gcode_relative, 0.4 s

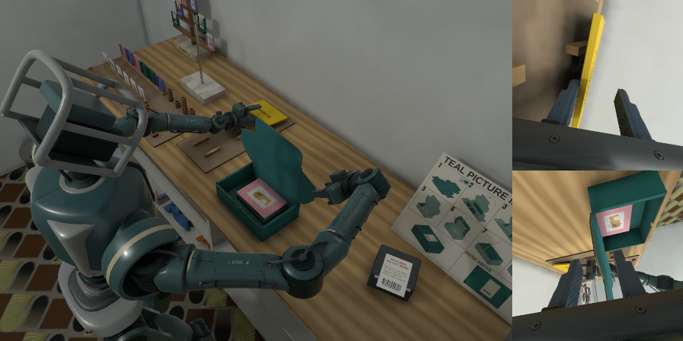R 566 -246 1073, 0 69 -73, -100 1 1, 40. L 775 305 910, 98 0 -22, 22 0 98, 45. Base. Camera -51 -691 1941, 43 53 -73, 77 -64 0

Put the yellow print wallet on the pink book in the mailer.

T2 G91 G1 X0.0 Y0.0 Z0.0 A0.0 B0.0 C0.0 S6.3
